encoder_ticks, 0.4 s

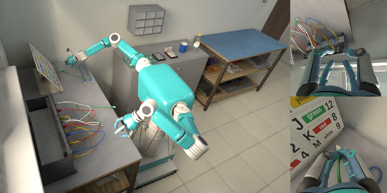R joints 100 90 -121 80 53 -37 -137, 567 -706 104, 56 -56 -62, -81 -18 -57, 3, tips 0 -1 120, 7 0 123, 0 16 122, -15 0 122. L joints 96 89 -51 115 100 -82 -11, 476 297 325, 54 -20 -82, -31 86 -41, 36, tips 0 25 123, 25 0 123, 0 -25 124, -25 0 123. Torso joints 295. Base. Camera 762 906 1164, -41 -63 -66, -89 43 14
3180,3076,669,2962,2650,1622,489,3,0,-1,120,7,0,123,0,16,122,-15,0,122,3137,3060,1467,3351,3189,1116,1925,36,0,25,123,25,0,123,0,-25,124,-25,0,123,295,0,0,2048

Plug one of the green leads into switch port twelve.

3241,3146,713,3169,2504,1473,593,0,0,13,110,-21,0,102,0,-9,106,11,0,105,3137,3060,1467,3351,3189,1116,1926,35,0,25,123,25,0,123,0,-25,124,-24,0,123,295,0,0,2048
